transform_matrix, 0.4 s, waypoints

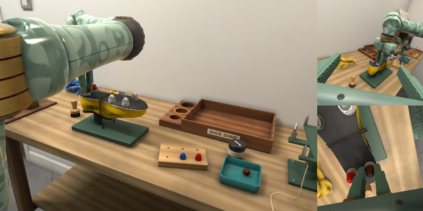R 507 94 918, 1 1 -100, -100 -1 -1, 17. L 348 336 1055, 75 -65 -7, -65 -76 -1, 110. Base. Camera -1 -551 1189, 76 52 -38, 57 -82 3
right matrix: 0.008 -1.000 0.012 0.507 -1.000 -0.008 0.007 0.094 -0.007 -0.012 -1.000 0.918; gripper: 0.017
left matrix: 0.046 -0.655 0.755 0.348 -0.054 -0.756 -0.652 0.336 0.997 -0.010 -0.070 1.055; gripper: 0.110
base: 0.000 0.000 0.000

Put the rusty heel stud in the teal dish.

right matrix: 0.832 -0.555 0.015 0.507 -0.555 -0.832 0.005 0.094 0.009 -0.013 -1.000 0.918; gripper: 0.000
